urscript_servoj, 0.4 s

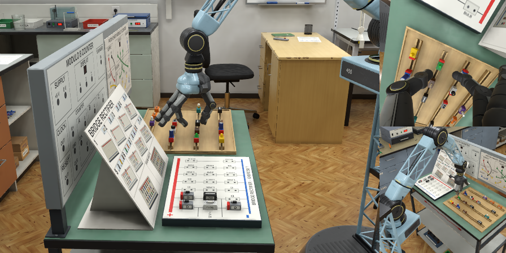R joints 13 45 7 99 -8 37 -7, 743 -96 105, 0 0 -100, 100 9 0, 45, tips 0 -35 176, 30 125 157, 0 33 178, -30 122 159. Torso joints 620. Camera 1096 1321 630, -22 -91 -35, -97 23 -1
servoj([0.2239, 0.7797, 0.1142, 1.7244, -0.1330, 0.6487, -0.1259])
rq_move(180)
set_thumb([0.000, -0.035, 0.176])
set_index([0.030, 0.125, 0.157])
set_middle([0.000, 0.033, 0.178])
set_ring([-0.030, 0.122, 0.159])
set_torso([0.620])

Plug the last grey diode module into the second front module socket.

servoj([0.3273, 0.8306, 0.0631, 1.6127, -0.0799, 0.7045, -0.0412])
rq_move(179)
set_thumb([0.000, -0.035, 0.175])
set_index([0.030, 0.124, 0.157])
set_ring([-0.030, 0.126, 0.156])
